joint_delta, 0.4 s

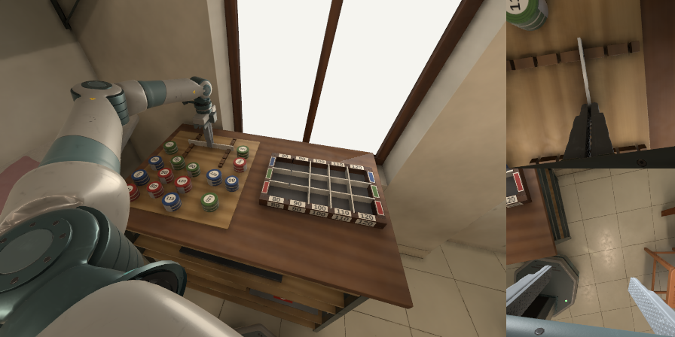R joints -25 130 34 119 -57 75 -134, 473 -338 284, 0 0 -100, 0 -100 0, 128. L joints 90 65 -103 67 -85 78 -67, 617 635 29, 0 0 -100, 93 36 0, 3. Torso joints 648. Base. Head 35 43. Camera 122 48 577, 59 41 -69, 57 -82 0

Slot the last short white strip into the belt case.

L531506509510496540495497 B500500500
